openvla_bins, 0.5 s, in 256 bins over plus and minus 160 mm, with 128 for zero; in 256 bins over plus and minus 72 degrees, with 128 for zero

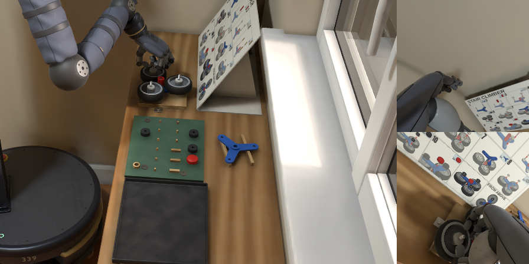R -135 -189 1809, -14 77 62, 99 12 8, 17, tips 17 24 107, 17 70 108, 6 43 73, -10 40 65, -22 40 58. L 62 -645 1608, -8 78 63, -97 9 -24, 96, tips 15 12 123, 21 -106 124, 4 -106 125, -13 -107 122, -28 -104 102. Camera 1815, 8 -78 -63

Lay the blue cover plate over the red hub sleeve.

129 124 125 128 128 128 63 129 123 135 126 134 136 128 128 129 128 128 128 128 128 129 128 128 128 128 128 128 255 128 128 128 128 128 128 128 128 128 128 128 128 128 128 128
